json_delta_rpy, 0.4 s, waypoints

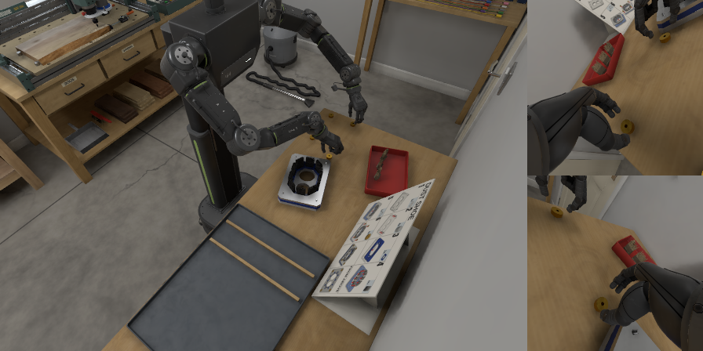R 474 121 895, 1 0 -100, 87 50 1, 37, tips 13 14 104, 20 64 106, 5 64 105, -8 34 55, -18 33 50. L 462 359 893, 0 0 -100, -87 49 0, 37, tips 13 -15 104, 20 -64 106, 5 -64 105, -8 -34 55, -18 -33 50. Base. Camera 831 -752 1873, -40 48 -78, 80 59 -5

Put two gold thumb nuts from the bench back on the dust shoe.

{"right": {"position": {"x": -2.7, "y": -1.8, "z": -24.3}, "thumb": {"thumb_x": 0.1, "thumb_y": -0.5, "thumb_z": 0.0}, "index": {"index_x": -0.2, "index_y": -0.2, "index_z": 0.0}, "ring": {"ring_x": 0.0, "ring_y": 0.0, "ring_z": 0.1}, "little": {"little_x": 0.6, "little_y": 0.0, "little_z": -0.5}}, "left": {"position": {"x": -0.2, "y": -1.4, "z": -23.4}, "thumb": {"thumb_x": 0.1, "thumb_y": 0.1, "thumb_z": 0.0}, "index": {"index_x": 0.0, "index_y": -0.1, "index_z": 0.0}, "middle": {"middle_x": 0.0, "middle_y": -0.5, "middle_z": 0.0}, "ring": {"ring_x": 0.0, "ring_y": 0.0, "ring_z": 0.1}, "little": {"little_x": 0.9, "little_y": -0.1, "little_z": -0.2}}, "base": {"forward": -0.1, "left": 0.0, "turn_left": 0.0}}
